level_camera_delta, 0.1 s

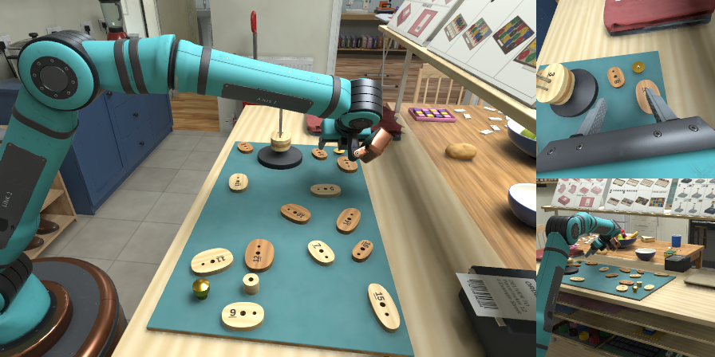R 185 373 794, -3 73 68, 100 0 4, 68. Camera 461, 0 52 86, 100 0 0

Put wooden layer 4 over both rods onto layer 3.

R540518510500498500500
